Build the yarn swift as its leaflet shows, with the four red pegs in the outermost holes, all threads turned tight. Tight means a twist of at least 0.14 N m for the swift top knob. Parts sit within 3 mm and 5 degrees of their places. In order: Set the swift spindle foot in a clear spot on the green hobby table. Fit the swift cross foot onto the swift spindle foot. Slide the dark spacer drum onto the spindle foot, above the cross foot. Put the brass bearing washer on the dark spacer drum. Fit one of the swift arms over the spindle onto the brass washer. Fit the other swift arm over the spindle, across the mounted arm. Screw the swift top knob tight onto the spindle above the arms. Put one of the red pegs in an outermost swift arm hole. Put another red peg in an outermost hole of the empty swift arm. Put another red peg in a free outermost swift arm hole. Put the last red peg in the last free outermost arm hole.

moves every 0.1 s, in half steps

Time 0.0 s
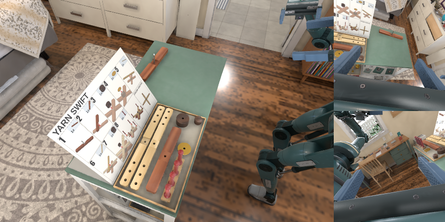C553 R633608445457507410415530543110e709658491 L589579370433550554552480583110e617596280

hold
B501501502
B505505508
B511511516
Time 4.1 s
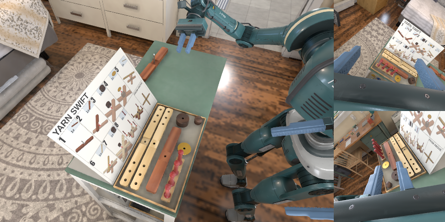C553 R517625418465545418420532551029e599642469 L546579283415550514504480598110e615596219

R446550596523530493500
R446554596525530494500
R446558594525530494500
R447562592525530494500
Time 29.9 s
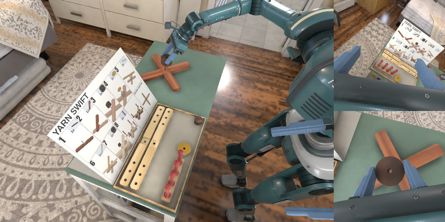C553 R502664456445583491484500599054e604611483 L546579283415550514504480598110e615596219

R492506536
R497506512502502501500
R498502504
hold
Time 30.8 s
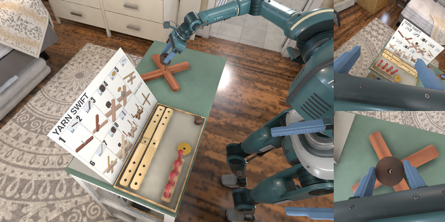C553 R501666458445583492485499599054e604611483 L546579283415550514504480598110e615595219

R500510500
R500510500
R500510500
R500512500
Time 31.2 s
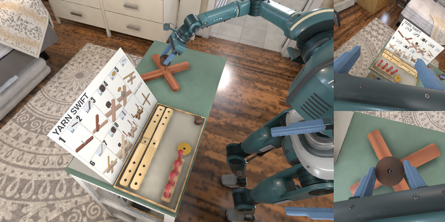C553 R501669458445583492485499599054e603612483 L546579283415550514504480598110e615595219

R500512500
R501510498
R501510498
R500512500
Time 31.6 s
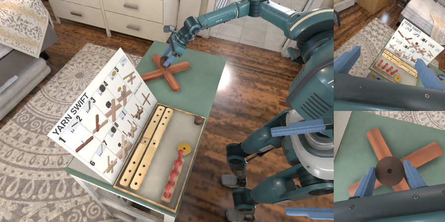C553 R501671458445583492485499599054e603612483 L546579283415550514504480598110e615595219

R500512500
R500510500
R500510500
R500512500
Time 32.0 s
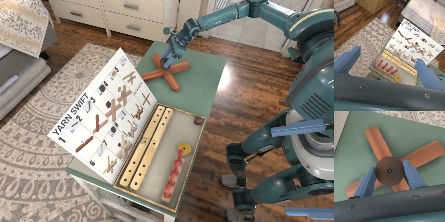C553 R501674458445583492485499599054e603613483 L546579283415550514504480598110e615595219

R500512500
R500510500
R500510500
R500512500
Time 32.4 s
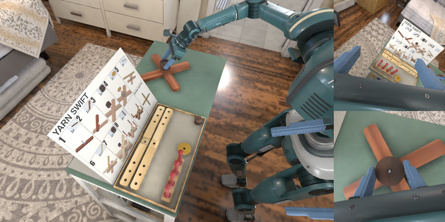C553 R501676458444583492485499599054e603614483 L546579283415550514504480598110e615595219

R500512500
R500510500
R500510500
R500512500
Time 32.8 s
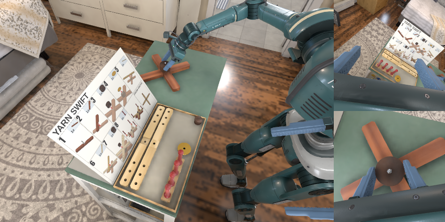C553 R501679458445583492485499599054e602615482 L546579283415550514504480598110e615596219

R500512500
R500512500
R500510500
R500510500
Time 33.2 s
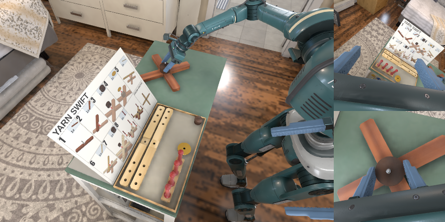C553 R501681458444583492485499599054e602616482 L546579283415550514504480598110e615596219

R500506500
hold
hold
R500500500
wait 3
R500502500500500500514
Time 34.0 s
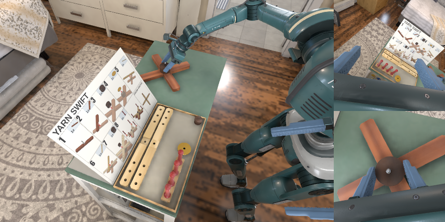C553 R501681458444583492485499599054e602616482 L546579283415550514504480598110e615596219

hold
hold
hold
R500496500
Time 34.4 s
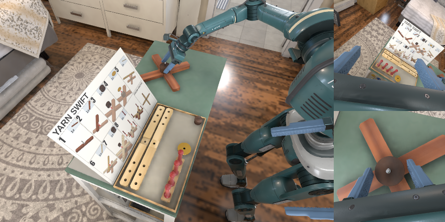C553 R501681458444583492485499599068e602616482 L546579283415550514504480598110e615595219

R500488500
R502474496
R504456486
R506444472500498500500
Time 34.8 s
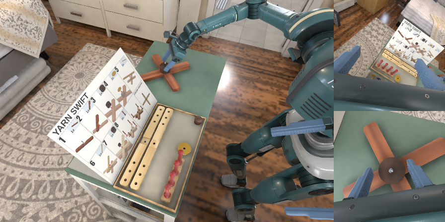C553 R502676457444583492485500599068e603614483 L546579283415550514504480598110e615595219

R509440451
R515448428
R520462406498498499500
R524474393
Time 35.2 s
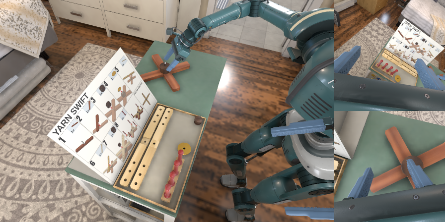C553 R505665442444583491484500599068e602612483 L546579283415550514504480598110e615595219

R527482383500498500500
R527490376500496500500e450512475
R526496375e442514469
R522500378500498500500
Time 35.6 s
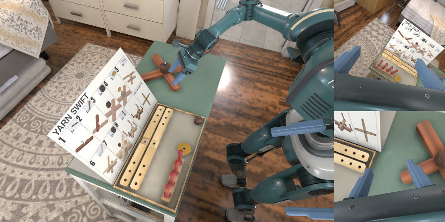C553 R511662417445583490482500598068e592615478 L546579283415550514504480598110e615595219

R523506376500498500500
R520510377500496500494
R519516379
R519522379e432532423
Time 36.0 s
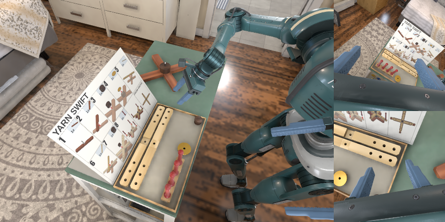C553 R516664390445583489480500598062e577623465 L546579283415550514504480598110e615595219

R519526381500498500500e436530414
R515528379500496500500e443532408
R515534379e452536402
R513534389499498502500e464532405
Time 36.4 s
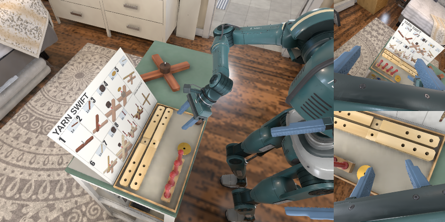C553 R519670364445583488479500598062e564629445 L546579283415550514504480598110e615595219

R512532405499498502500
R509524427
R506516452498498499500
R503508473
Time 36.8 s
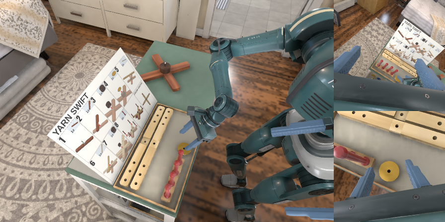C553 R521676348445583487478500597062e560634430 L546579283415550514504480598110e615596219

R500504489
hold
hold
hold
R500510500
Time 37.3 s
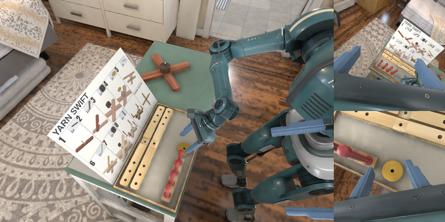C553 R521676346445583487477501597062e560634428 L546579283415550514504480598110e615596219

R500524500
R499540502501500503500
R497548501
R500542500
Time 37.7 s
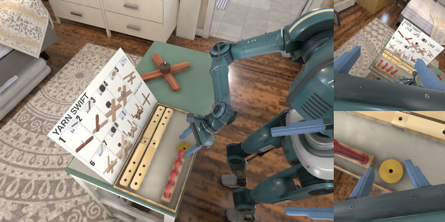C553 R521684347444582487477500597062e562638428 L546579283415550514504480598110e615596219

R500528500500500500484
R500514500
hold
hold
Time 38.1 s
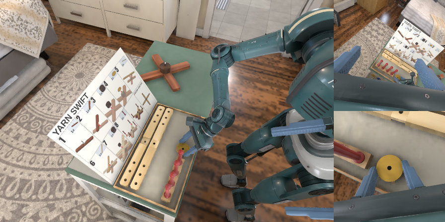C553 R521688347444582487477500597050e563639428 L546579283415550514504480598110e615596219

R500498500
R500490500500500500496
R498478504
R494468528
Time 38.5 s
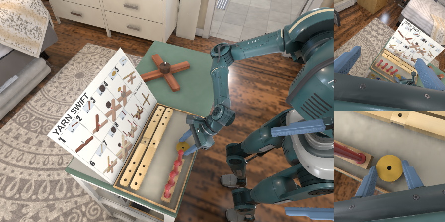C553 R521685347444582487477500597049e563639428 L546579283415550514504480598110e615596219

R490462557500502500500
R486466590
R481472610500502500500e526464597
R478476622500502500500e538460605
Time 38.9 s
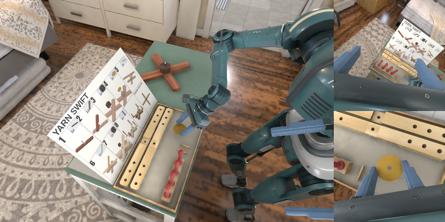C553 R517678367444582488478500598049e566633444 L546579283415550514504480598110e615596219

R479476624e548460598
R480478623500502500500e555462591
R479478620500504500500e560464582
R479480620e563462575
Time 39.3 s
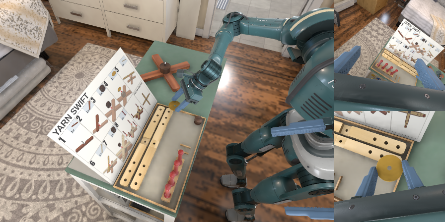C553 R513673394444582489480500598049e577625464 L546579283415550514504480598110e615596219

R479482624e566460567
R480484623500502500500e563462555
R479484624500504500500
R479488624
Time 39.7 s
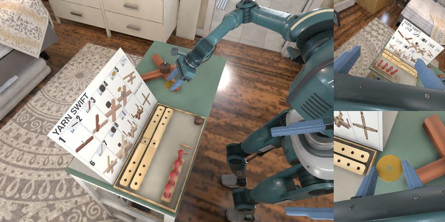C553 R508670420444582489482500598049e591617477 L546579283415550514504480598110e615596219

R481490621500502500500
R480490623500504500500
R479492620
R481496610
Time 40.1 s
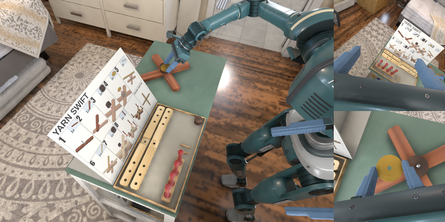C553 R504668446443582490484500599049e601612482 L546579283415550514504480598110e615596219

R484500594502502501500
R489508563
R494512537
R499508517
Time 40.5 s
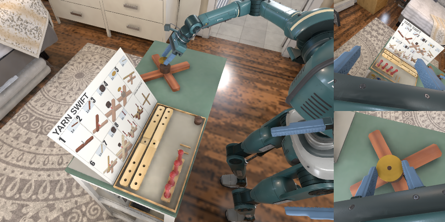C553 R501669458443582491484500599049e604611483 L546579283415550514504480598110e615596219

hold
R500500500
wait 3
R503500499
R505502498
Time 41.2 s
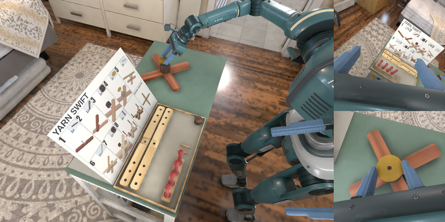C553 R502669458443582491484499599049e604611484 L546579283415550514504480598110e615596219

R507506499
R505508498
R503508499
R502510501
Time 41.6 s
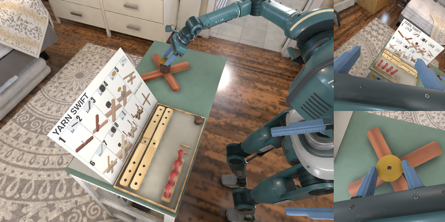C553 R503671458443582492484499599049e605612484 L546579283415550514504480598110e615596219

R500512500
R500510500
R500510500
R500510500
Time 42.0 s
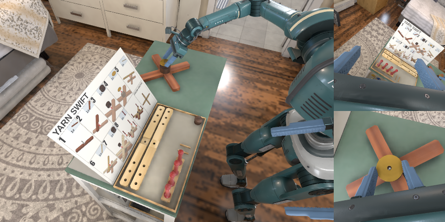C553 R503673458443582491484499599049e605612484 L546579283415550514504480598110e615596219

R500510500
R500510500
R502512501
R500500500
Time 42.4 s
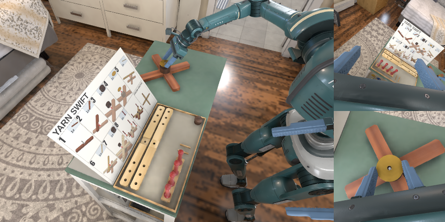C553 R503674458442581491484499599049e605613483 L546579283415550514504480598110e615596219

hold
hold
hold
hold
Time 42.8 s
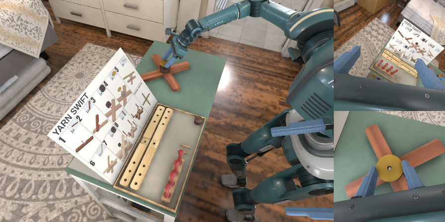C553 R503674458443582491484499599049e604613483 L546579283415550514504480598110e615596219

hold
R502500501
hold
R502500501
R502500501
R502502501
R502506501
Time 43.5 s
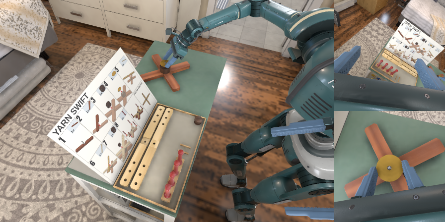C553 R503674458443582491484499599049e605613484 L546579283415550514504480598110e615596219

R500510500
R500512500
R500510500
R500510500
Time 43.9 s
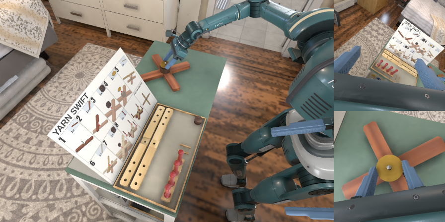C553 R503677458443582491484499599049e605613483 L546579283415550514504480598110e615596219

R500510500
R500510500
R500510500
R500500500
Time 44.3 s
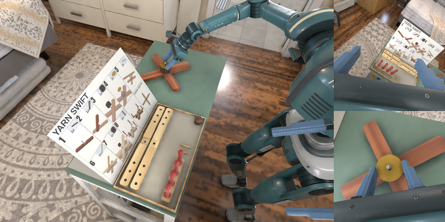C553 R503677458443581491484500599049e605614483 L546579283415550514504480598110e615596219

hold
hold
hold
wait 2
R500500500500500500517
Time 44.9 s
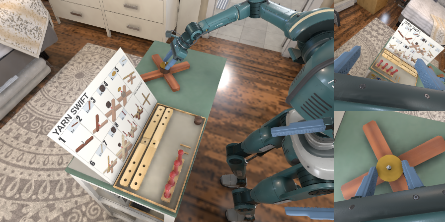C553 R503677458443582491484499599049e604614483 L546579283415550514504480598110e615596219

hold
hold
hold
R500498500
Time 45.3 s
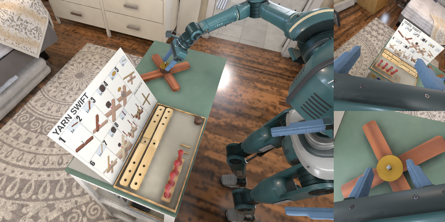C553 R503677458443582491484499599066e604614483 L546579283415550514504480598110e615596219

R500488500
R499474497
R497458483500494500500
R490448463498488499500
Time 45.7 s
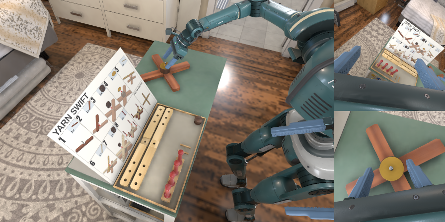C553 R503672457443582491483499599066e605612484 L546579283415550514504480598110e615596219

R484450429498478499500
R478460398500468500500
R476476379500464500500
R473486369499460502460
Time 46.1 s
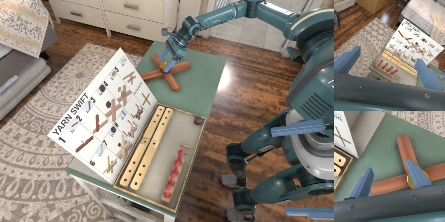C553 R499664437446582479463500593066e597613480 L546579283415550514504480598110e615596219

R475498366497460501460e433512463
R476506368497460501460
R476516368499460502466
R476524368499460502500
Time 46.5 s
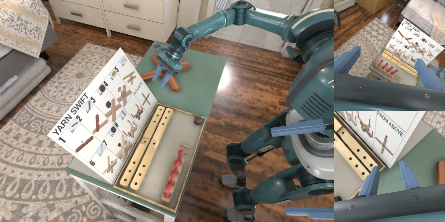C553 R494665409454581463437500578036e581617471 L546579283415550514504480598110e615595219

R477532371497460501500
R477536371497460501500
R479536372499460502500
R479534376499462502500
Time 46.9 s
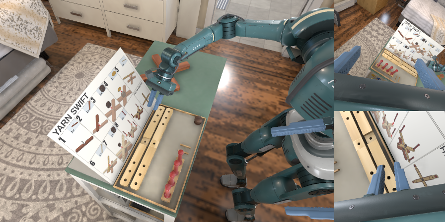C553 R489672381467580450417500555020e567623453 L546579283415550514504480598110e615595219

R482530393498468499500
R485526412498474499500
R490518439499482502500
R495510463499488502500
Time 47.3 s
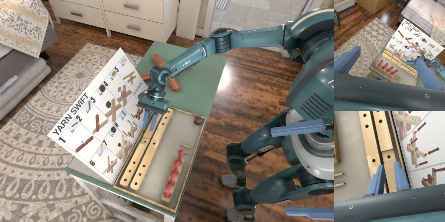C553 R486678361478580444407501537020e559627435 L546579283415550514504480598110e615595219

R496504485
hold
hold
hold
R496506494
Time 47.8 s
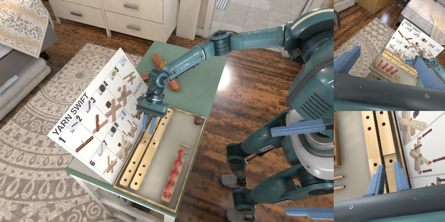C553 R485678359479580444406500535020e558627433 L546579283415550514504480598110e615596219

R493512486
R488520477502500501500
R485524476
R489524480
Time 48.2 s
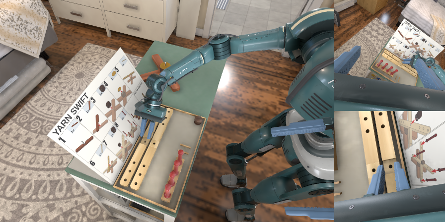C553 R483682355479580444406500535020e557628427 L546579283415550514504480598110e615596219

R493520490
R499516497
R503512499
R508508497
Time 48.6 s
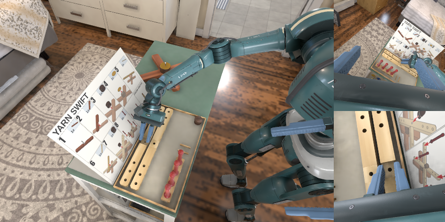C553 R482686354479580444406500535020e557630424 L546579283415550514504480598110e615596219

R511502494
R513500495
R516500494
R515498496
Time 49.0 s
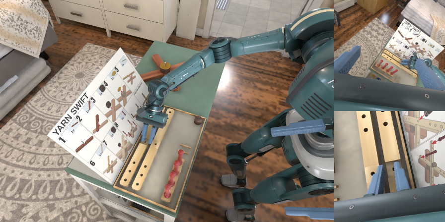C553 R485686353478580444407500536020e558630426 L546579283415550514504480598110e615596219

R512494497
R504484502
R495476511500500500519
R492476523
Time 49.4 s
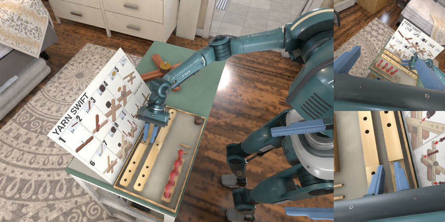C553 R486683353479580444407500536022e558629429 L546579283415550514504480598110e615596219

R492480532
R493486530
R495488522
R497494512
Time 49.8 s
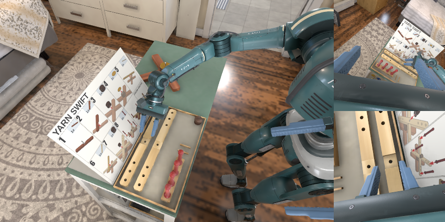C553 R485679359479580444407500536039e558628432 L546579283415550514504480598110e615596219

hold
hold
hold
R501510498
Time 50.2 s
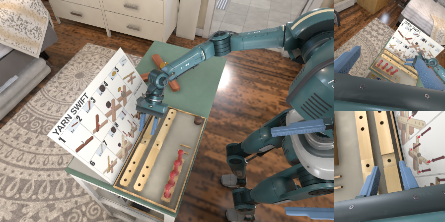C553 R485679360479580444407500536039e558627433 L546579283415550514504480598110e615596219

R501518498
R501526498500502500500
R500528500
R503522499
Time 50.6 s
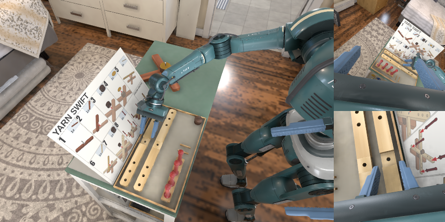C553 R485685360478580445407500536039e559630431 L546579283415550514504480598110e615596219

R503512497
R506506496
R505504498
R503508499
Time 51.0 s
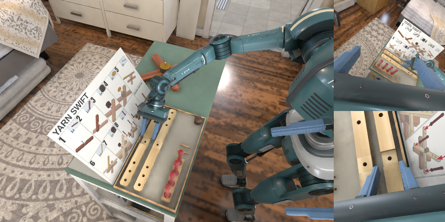C553 R486686359478580444407500536039e559631432 L546579283415550514504480598110e615596219

R502512501500500500461
hold
hold
hold
hold
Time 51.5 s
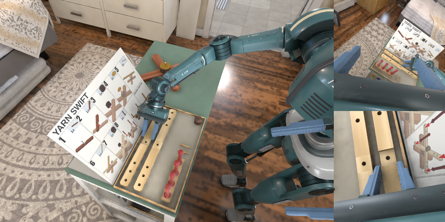C553 R486687359478580444407499536031e560631431 L546579283415550514504480598110e615596219

R500492500
R503480503
R511466525500502500500
R524460555498504499500
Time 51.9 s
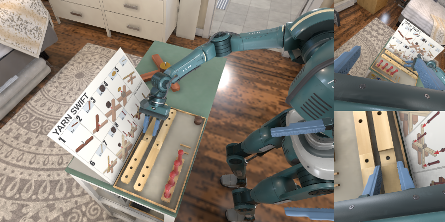C553 R488683363477580445407500537031e560630435 L546579283415550514504480598110e615596219

R536462585498506499500
R546466602500506500500
R551472611500508500500
R553472612498508499500
